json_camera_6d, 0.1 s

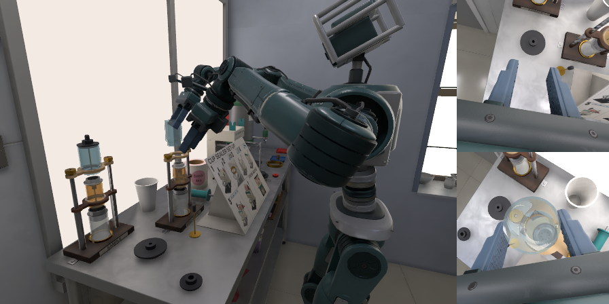R -194 -100 889, -52 86 -2, -43 -23 87, 59. L -99 -17 630, -55 73 40, 34 -23 91, 36. Base. Camera 508, 0 -97 -26
{"right": {"position": [-0.194, -0.100, 0.889], "rotation": [-0.741, -0.460, -0.489, -0.430, -0.235, 0.872], "gripper": 0.059}, "left": {"position": [-0.099, -0.017, 0.630], "rotation": [-0.759, -0.639, 0.122, 0.344, -0.234, 0.909], "gripper": 0.036}, "base": [0.000, 0.000, 0.000]}

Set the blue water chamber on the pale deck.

{"right": {"position": [-0.196, -0.083, 0.887], "rotation": [-0.741, -0.464, -0.485, -0.425, -0.234, 0.874], "gripper": 0.054}, "left": {"position": [-0.098, -0.017, 0.630], "rotation": [-0.759, -0.639, 0.123, 0.344, -0.234, 0.909], "gripper": 0.036}, "base": [0.000, 0.000, 0.000]}
